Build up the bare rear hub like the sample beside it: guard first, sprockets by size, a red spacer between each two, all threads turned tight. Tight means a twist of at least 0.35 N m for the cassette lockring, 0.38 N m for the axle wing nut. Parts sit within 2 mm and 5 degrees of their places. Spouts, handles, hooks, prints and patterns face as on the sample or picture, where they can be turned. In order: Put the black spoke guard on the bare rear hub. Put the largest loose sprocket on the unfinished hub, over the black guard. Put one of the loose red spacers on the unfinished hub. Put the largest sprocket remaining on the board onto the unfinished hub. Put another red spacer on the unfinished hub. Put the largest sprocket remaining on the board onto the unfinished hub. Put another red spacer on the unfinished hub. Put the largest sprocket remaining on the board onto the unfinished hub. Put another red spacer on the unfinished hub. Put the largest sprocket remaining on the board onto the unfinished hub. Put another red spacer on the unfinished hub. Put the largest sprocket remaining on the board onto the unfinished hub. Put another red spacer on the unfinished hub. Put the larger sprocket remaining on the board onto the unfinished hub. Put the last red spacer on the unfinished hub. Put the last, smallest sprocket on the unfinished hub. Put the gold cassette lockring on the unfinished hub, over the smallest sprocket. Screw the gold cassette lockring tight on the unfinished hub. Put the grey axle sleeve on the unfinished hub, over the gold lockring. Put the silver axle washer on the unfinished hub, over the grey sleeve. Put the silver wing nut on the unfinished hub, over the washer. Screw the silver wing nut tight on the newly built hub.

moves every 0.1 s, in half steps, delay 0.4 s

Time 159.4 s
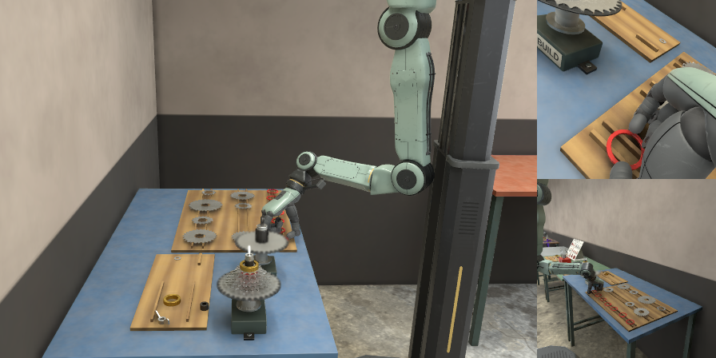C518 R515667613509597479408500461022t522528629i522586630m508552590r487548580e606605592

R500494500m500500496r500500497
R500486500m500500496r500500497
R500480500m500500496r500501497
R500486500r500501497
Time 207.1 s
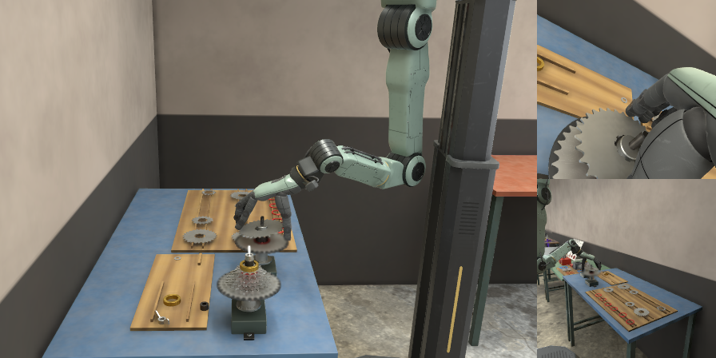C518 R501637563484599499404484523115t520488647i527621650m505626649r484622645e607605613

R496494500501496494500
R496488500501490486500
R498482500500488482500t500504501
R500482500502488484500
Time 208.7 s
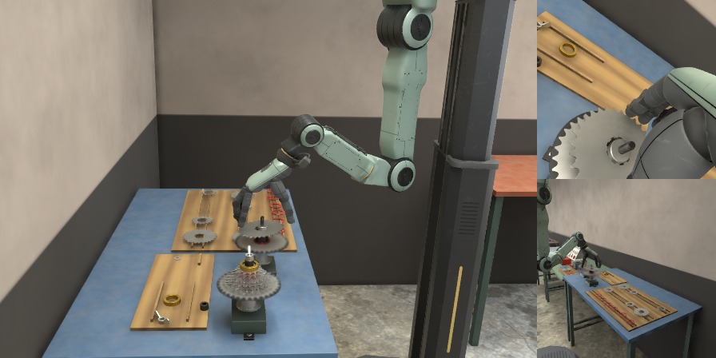C518 R502629563509600499401509504115t520489647i527621650m505624650r484624645e596606603

R486506501i500497498m500494500r500495500
R494504501i500501499
R498506500t500501500i500500501m500497500
R500506500i500499500
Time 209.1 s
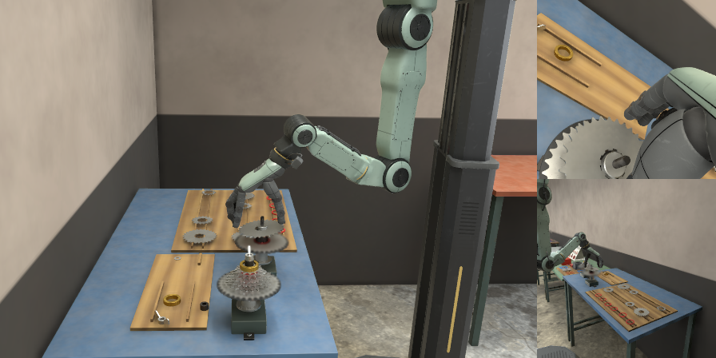C518 R496630563509600499401509504100t520498649i527615651m505619650r484619645e591606601

R500506500i500499500
R500504500
R500502500
hold
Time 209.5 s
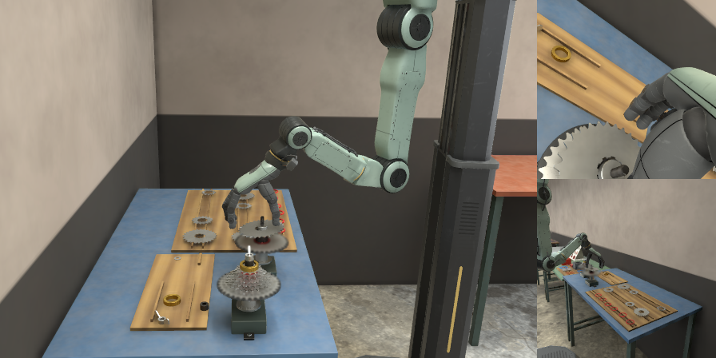C518 R495631563509600499401509504097t520499649i527614650m505614650r484615645e590606601

hold
R502502500502500498500
R504504500t499500500
R506502499500500498500
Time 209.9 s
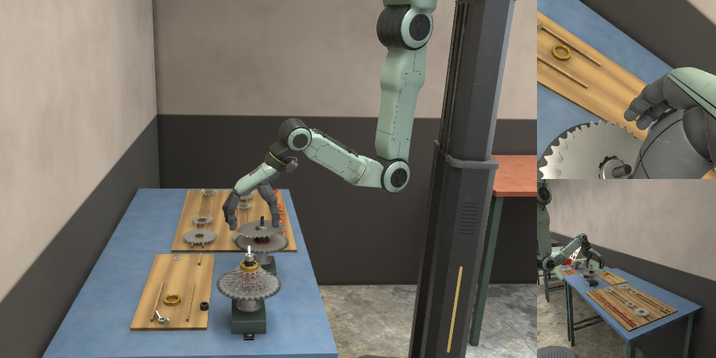C518 R495632563509600499401509504095t520499649i527613650m505613650r484615645e591606601

R508500499
R506500499
R504500500
R504500500
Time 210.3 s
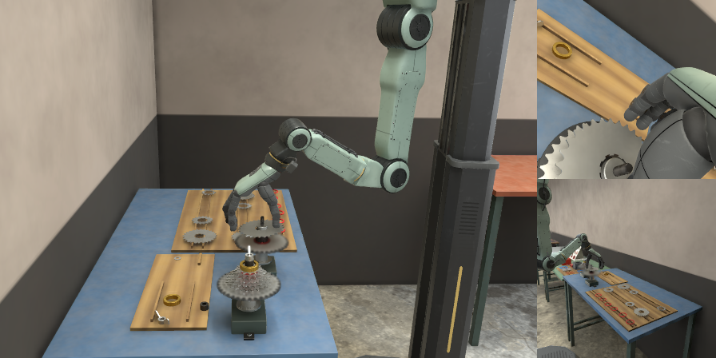C518 R495633563510599500401510504095t519499649i527613650m505613650r484615645e591606601

R504502500
hold
Rt501500500i500499500
hold
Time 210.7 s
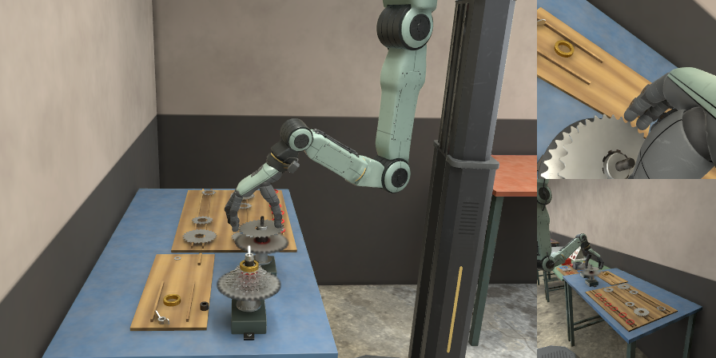C518 R496632563511599500401511504095t519499649i527613650m505613650r484615645e591606601

hold
R502502500
R504502500
R504502500
R504502500
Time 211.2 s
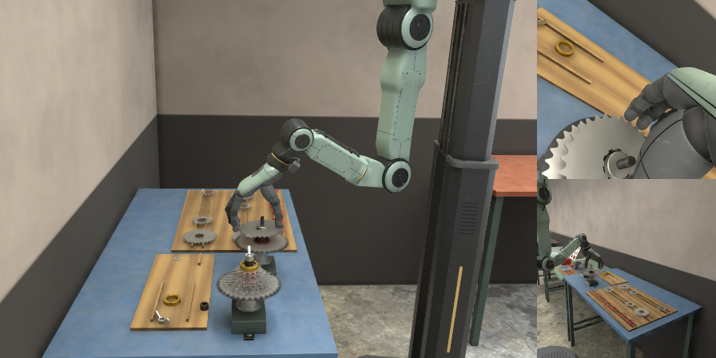C518 R497633563511599500401511504095t519499649i527614650m505613650r484615645e592606601

Ri500498501m500499501
hold
R502502500
Ri500497500m500498500
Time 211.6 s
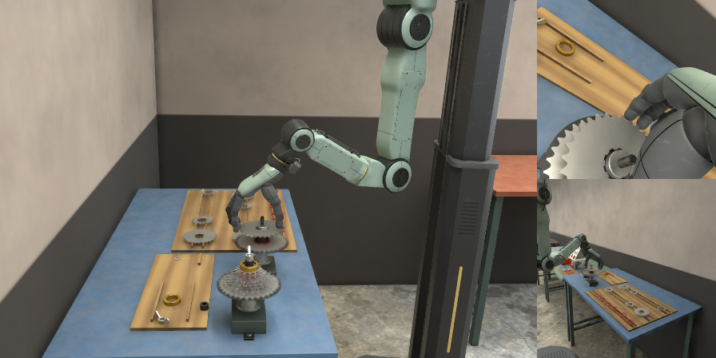C518 R497633563511599500401511504096t520499649i527614650m505614649r484615645e592606602

hold
Ri500496500m500497500
R504500502500502500500
R504500502500506500500
R502500502500512500500i500496501
R502500502500516500500
R502500502500518500500
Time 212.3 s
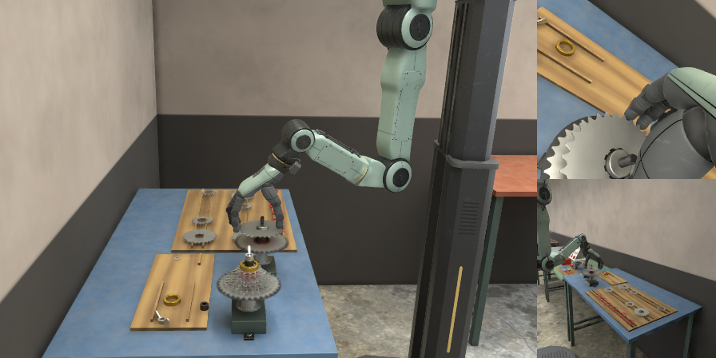C518 R497633563510599500401510505096t520499649i527614650m505614650r484615645e592606602

R502500502500518500500
R502500502500518498500i500496500m500497499
R502500502500518498500
R502500502500516500500i500495500
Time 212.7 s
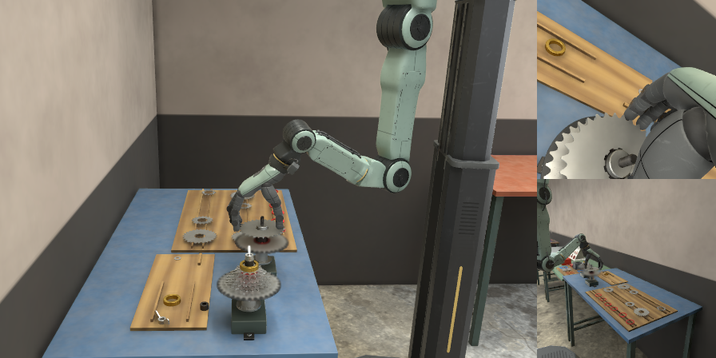C518 R497633563510600498401510514096t520499649i528614650m505614650r484615645e592606602

R504500502502514500500
R504500502502514500500
R502500500500512500500i499496501
R502500500500510498500m500498501
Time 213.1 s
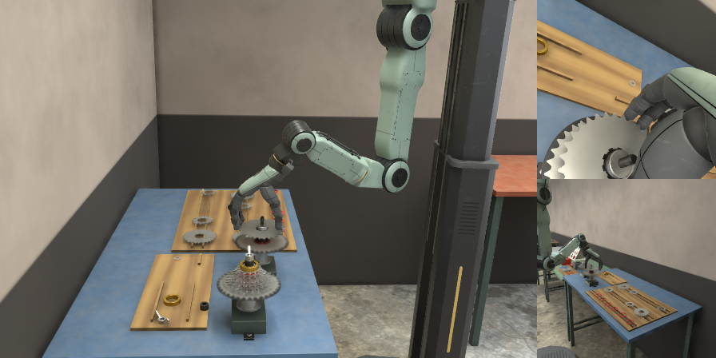C518 R497633563510599497404510527095t520499649i528613650m505613649r484615645e591606601

hold
Rm500498501
Rm500499500
hold
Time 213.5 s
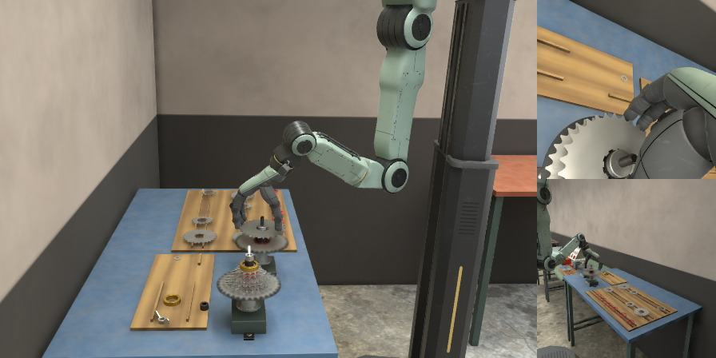C518 R498633564509600496407510536094t520499649i528612650m505613649r484615645e590606600

hold
R500500502
R498502502
R498502502i499497501
R498500502m500501500
R496496504i500502500
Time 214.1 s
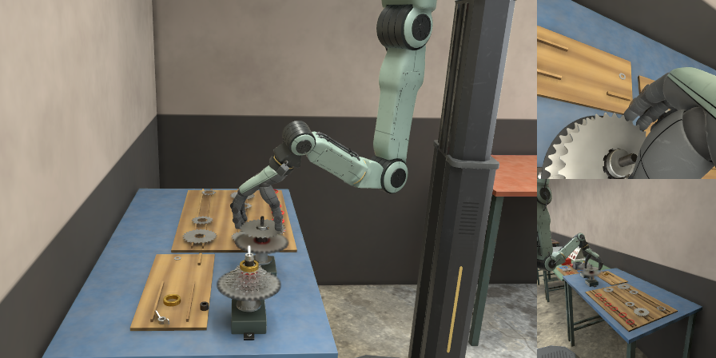C518 R498633564510599496408510538095t520499649i527613650m505613650r484615645e589606600

R494496505i501503499
hold
hold
hold
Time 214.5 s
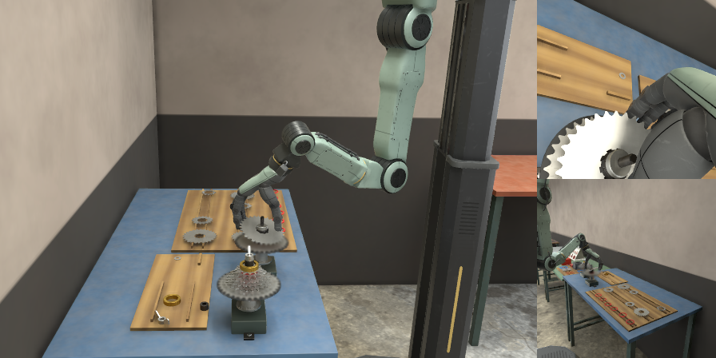C518 R497633564510599496408511537093t520499649i526610651m505612650r484615645e589606600

R496486498
R494474499500502502500
R502470500500510502500
R512472497500518502500
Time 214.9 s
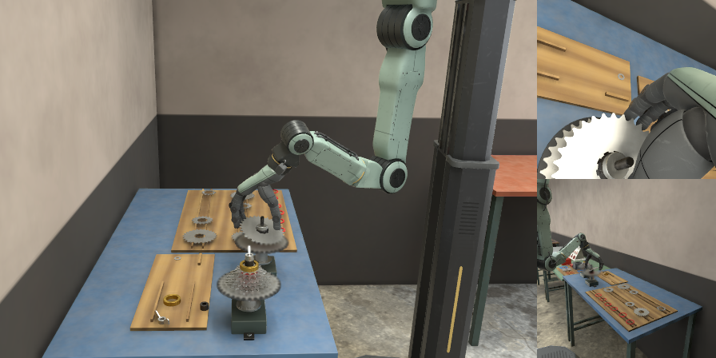C518 R497633565510599496408511538095t520499649i527613650m505613650r484615645e589606599

R519480492502526504500
R525494487502530504500
R522506484502528504500
R516512484504524502500
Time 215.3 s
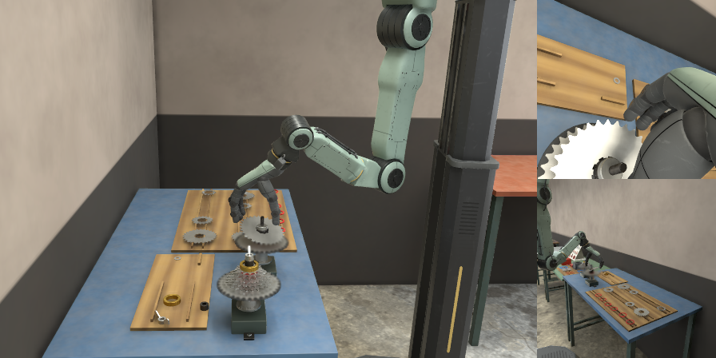C518 R497627564509600496410510543095t520499649i527613650m505613650r484614645e586606598

R509512491502516500500
R504512498
R502510502
R500508502
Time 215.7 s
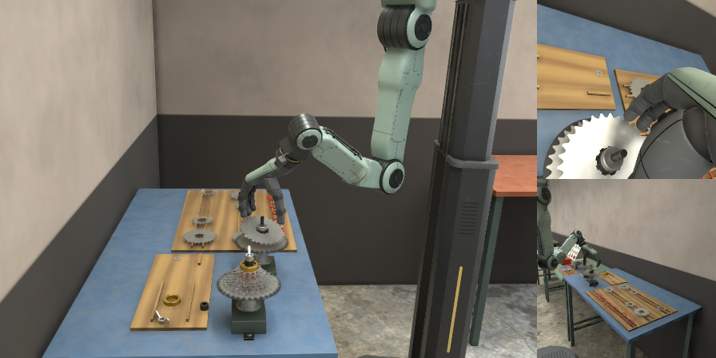C518 R501627562504600496421505561095t520499649i527613650m505613650r484614645e586606596

R500508500
R500506498
hold
R498500500
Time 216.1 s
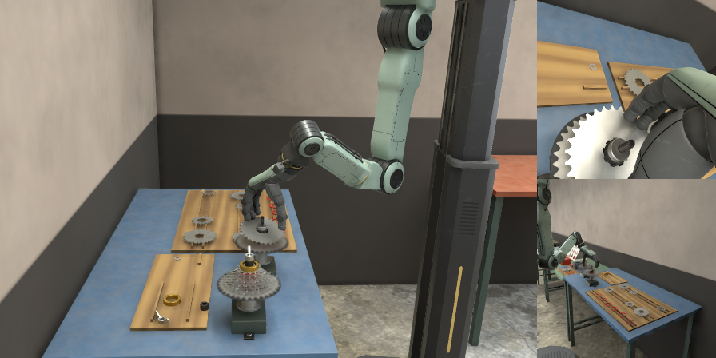C518 R502629561504600497424505565095t520499649i527613650m505613650r484614645e586606596

hold
hold
R500486500500490502500
R502472500502480504500
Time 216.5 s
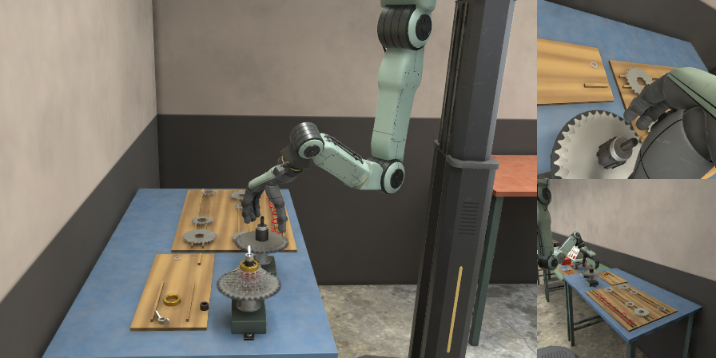C518 R502630561504600497424505565095t520499649i527613650m505613650r484614645e586606596

R502468502502476504500
R502470504502474504500
R503472512502472504500
R504476518502474504500
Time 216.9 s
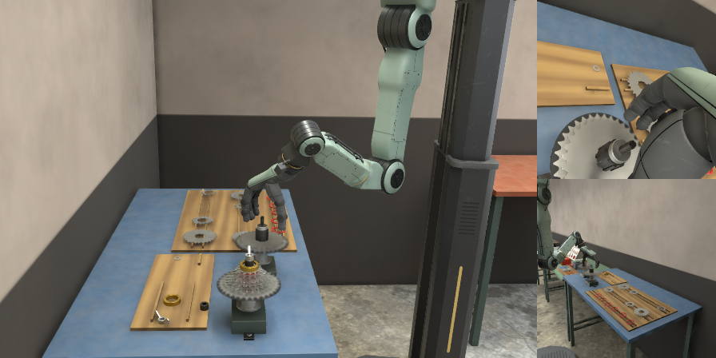C518 R502628561503600497420504560095t520499649i527613650m505613650r484614645e586606597

R503486512502484502500
R501496506
hold
hold
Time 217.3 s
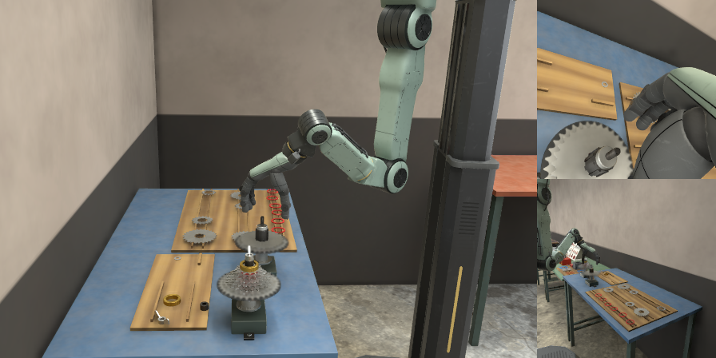C518 R502621563500600500409500541095t520499649i527613650m505613650r484614645e591606600

hold
hold
Ri500501500m500499500
Rt500497500i498504500m500483497r500490500
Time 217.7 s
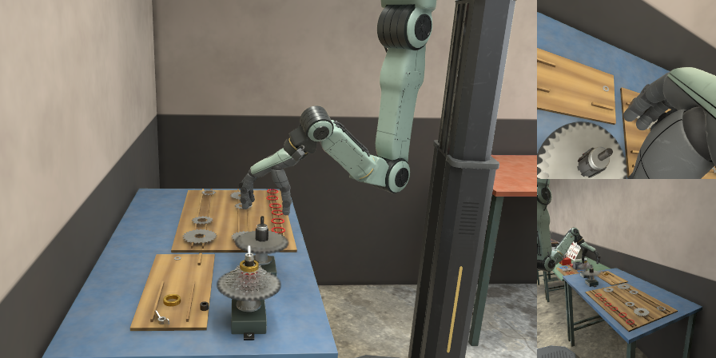C518 R502620564500600500408500539095t520499649i527613650m505613650r484614645e591606601

Rt500493500i495508500m501454478r500466492
Rt500490499i493510499m502446456r501442466
Rt500491499m502463450r503447441
Ri497503499m502484467r501471447
Rr501492474
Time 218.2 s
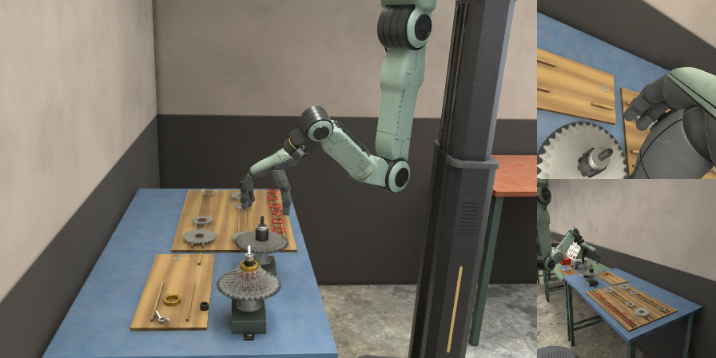C518 R502620564500600500408500539093t520497649i526616650m505602648r484608645e591606601

Rm500498492r501499492
Rr501500496
R495498509498498500500t500503501i500497501m500500496
R486496524498496500500t500507501i500494501
